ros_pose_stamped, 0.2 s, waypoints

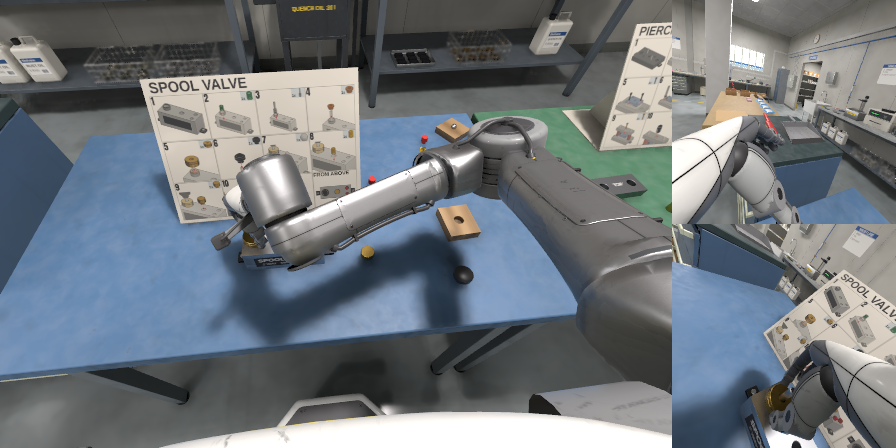R 474 122 84, -2 1 -100, 83 56 -1, 20, tips 14 25 134, 18 73 135, 7 48 68, -11 46 61. L 412 515 330, 75 6 -66, -7 -98 -17, 104, tips 9 10 133, 25 -112 135, 6 -113 135, -11 -113 131. Base. Head -6 54. Camera 126 -4 579, 58 -6 -81, -10 -100 0
right_pose: {position: {x: 0.4745, y: 0.1225, z: 0.0835}, orientation: {x: -0.468, y: -0.884, z: 0.001, w: 0.009}}
right_gripper: {position: 0.0200}
right_thumb: {thumb_x: 0.0143, thumb_y: 0.0247, thumb_z: 0.1340}
right_index: {index_x: 0.0181, index_y: 0.0734, index_z: 0.1347}
right_middle: {middle_x: 0.0071, middle_y: 0.0484, middle_z: 0.0680}
right_ring: {ring_x: -0.0108, ring_y: 0.0464, ring_z: 0.0607}
left_pose: {position: {x: 0.4117, y: 0.5147, z: 0.3302}, orientation: {x: -0.908, y: 0.068, z: -0.409, w: 0.066}}
left_gripper: {position: 0.1037}
left_thumb: {thumb_x: 0.0088, thumb_y: 0.0099, thumb_z: 0.1331}
left_index: {index_x: 0.0249, index_y: -0.1125, index_z: 0.1348}
left_middle: {middle_x: 0.0065, middle_y: -0.1125, middle_z: 0.1353}
left_ring: {ring_x: -0.0114, ring_y: -0.1133, ring_z: 0.1313}
base: {forward: 0.0000, left: 0.0000, turn_left: 0.000}
head: {pan: -0.100, tilt: 0.942}

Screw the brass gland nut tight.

right_pose: {position: {x: 0.4764, y: 0.1217, z: 0.0834}, orientation: {x: -0.587, y: -0.810, z: 0.002, w: -0.001}}
right_gripper: {position: 0.0051}
right_thumb: {thumb_x: 0.0143, thumb_y: 0.0443, thumb_z: 0.1289}
right_index: {index_x: 0.0196, index_y: 0.0545, index_z: 0.1289}
right_middle: {middle_x: 0.0071, middle_y: 0.0482, middle_z: 0.0682}
right_ring: {ring_x: -0.0107, ring_y: 0.0461, ring_z: 0.0613}
left_pose: {position: {x: 0.4121, y: 0.5147, z: 0.3302}, orientation: {x: -0.908, y: 0.068, z: -0.409, w: 0.066}}
base: {forward: 0.0001, left: 0.0001, turn_left: 0.000}
head: {pan: -0.097, tilt: 0.941}
